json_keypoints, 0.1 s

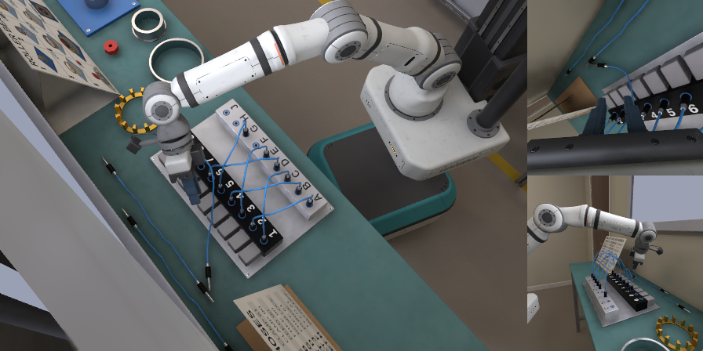R 733 136 152, -2 58 -81, -28 -78 -56, 25. Base. Camera 760 547 1195, -16 -35 -92, -93 37 2
{"arm": {"points": [736.0, 65.7, 249.7, 739.5, 153.3, 164.7, 727.2, 118.3, 139.9]}, "base": [0.0, 0.0, 0.000]}

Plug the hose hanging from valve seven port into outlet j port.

{"arm": {"points": [734.2, 88.8, 236.9, 751.7, 173.3, 150.5, 723.9, 145.6, 129.3]}}
